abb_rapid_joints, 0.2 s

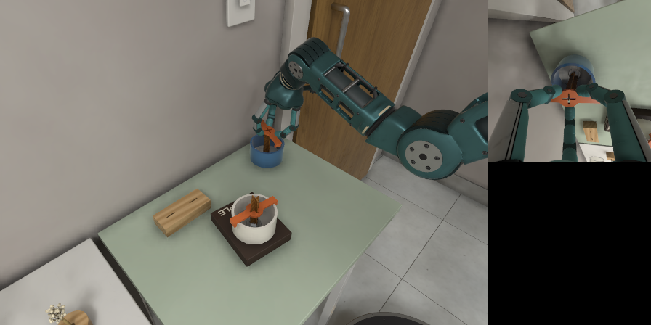R joints 19 28 82 -21 -69 -132, 592 -196 96, 24 6 -97, -46 88 -6, 31, tips 0 -23 151, 19 11 151, -23 13 152. Torso joints 712. Camera 350 416 558, 34 -67 -66, -89 -46 1
MoveAbsJ [19.3,27.9,81.5,-20.8,-69.2,-132.0], vmax, fine, tool0;
g_MoveTo 31.2;
Set_thumb [0.0,-23.2,150.9];
Set_index [18.9,10.9,151.0];
Set_middle [-23.0,13.3,152.0];
Set_torso [712.2];

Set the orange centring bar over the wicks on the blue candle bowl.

MoveAbsJ [19.3,27.8,81.1,-20.9,-68.6,-131.7], vmax, fine, tool0;
g_MoveTo 15.8;
Set_thumb [0.0,-17.9,148.7];
Set_index [12.3,8.6,148.3];
Set_middle [-11.1,4.8,146.6];
